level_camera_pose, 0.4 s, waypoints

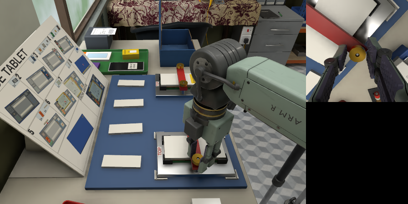R 104 435 323, 0 100 0, 61 0 -79, 34. Camera 1333, -1 64 77, 100 1 0
R526609331500600500561500421034

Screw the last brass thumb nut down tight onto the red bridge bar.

R525609331500600500599500510034
